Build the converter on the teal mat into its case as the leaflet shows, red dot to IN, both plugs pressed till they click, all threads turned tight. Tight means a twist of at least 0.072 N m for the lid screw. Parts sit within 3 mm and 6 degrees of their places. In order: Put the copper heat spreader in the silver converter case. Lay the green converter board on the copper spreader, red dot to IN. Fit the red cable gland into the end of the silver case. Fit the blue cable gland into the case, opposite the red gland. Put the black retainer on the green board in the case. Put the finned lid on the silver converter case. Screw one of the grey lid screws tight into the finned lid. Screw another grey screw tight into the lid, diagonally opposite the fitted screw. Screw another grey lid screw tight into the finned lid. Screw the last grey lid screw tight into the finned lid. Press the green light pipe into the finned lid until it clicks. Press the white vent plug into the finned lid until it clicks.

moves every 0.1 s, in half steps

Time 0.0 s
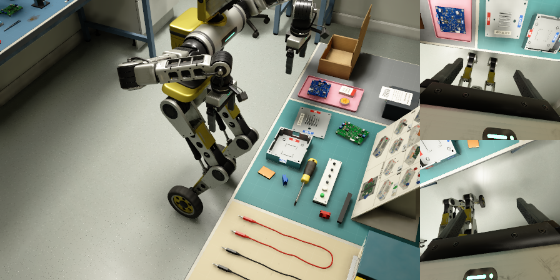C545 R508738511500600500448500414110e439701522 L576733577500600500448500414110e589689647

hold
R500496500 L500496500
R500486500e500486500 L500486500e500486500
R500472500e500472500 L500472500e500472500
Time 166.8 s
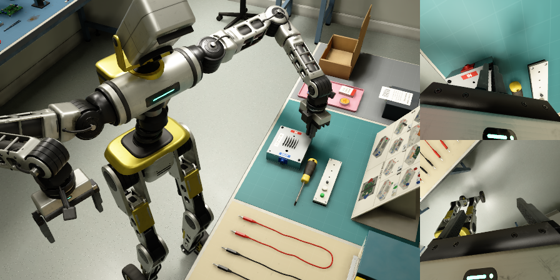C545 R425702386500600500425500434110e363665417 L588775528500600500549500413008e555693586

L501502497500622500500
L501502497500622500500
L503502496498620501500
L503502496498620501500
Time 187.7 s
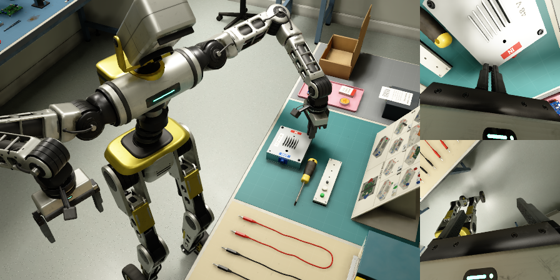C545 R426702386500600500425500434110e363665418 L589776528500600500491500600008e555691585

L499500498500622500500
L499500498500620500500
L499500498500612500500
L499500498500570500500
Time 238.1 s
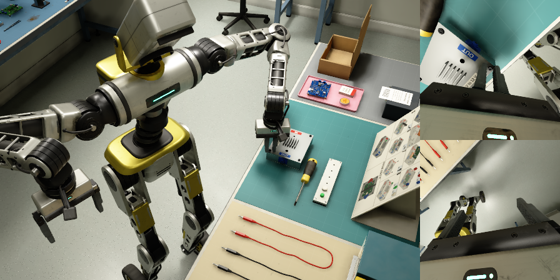C545 R425702386500600500425500434110e363665418 L551776511500600500401500486014e556707582

L500498500500382500500
L500500500500382500500
L500500500500382500500
L500500500500382500500
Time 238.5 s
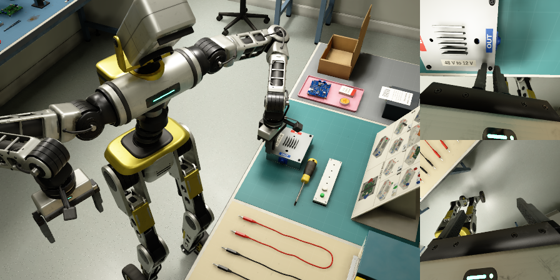C545 R425702386500600500425500434110e363665418 L551775511500600500448500415014e556709582

L500500500500384500500
L500500500498384501500e489520505
L500500500500382500500
L500500500500382500500
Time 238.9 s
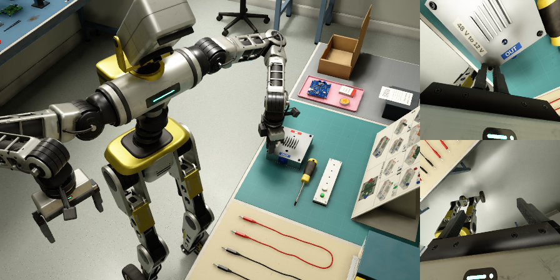C545 R425702386500600500425500434110e363666418 L551775511500600500532500405014e554714583

L500500500500382500500
L500500500500382500500
L500500500500390500500
L500500500499432498500
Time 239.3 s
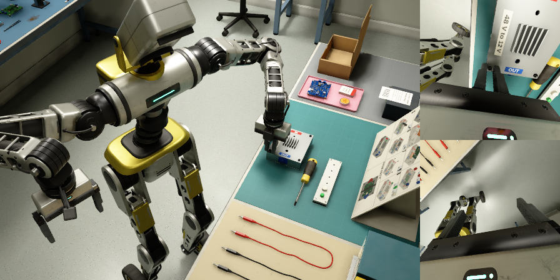C545 R426702386500600500425500434110e363665418 L551775511500600500591500458014e550721583

L500502500499476498500
L500500500500496500500
hold
hold
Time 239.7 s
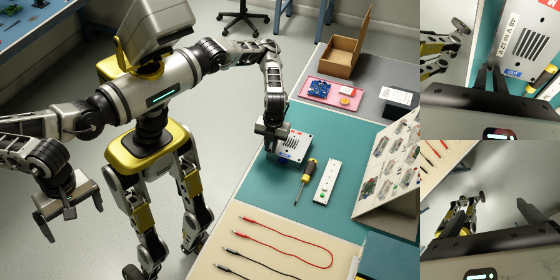C545 R426702386500600500425500434110e363665418 L551775511500600500593500462014e549722583

L500500500500502500486
L500500500500510500500
L500500500500550500500
L500500500500594500500
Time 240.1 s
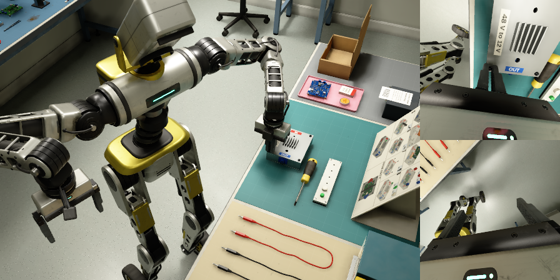C545 R425702386500600500425500434110e363665418 L551775511500600500580500440007e550721583

L500500500500614500500
L500500500500618500500
L500500500500618500500
L500500500500618500500
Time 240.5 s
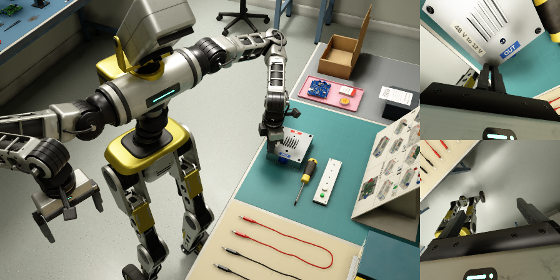C545 R425702386500600500425500434110e363665418 L551775511500600500505500400007e554713583

L500500500500618500500
L500500500502618499500
L501500502502618499500
L501500502500618500500
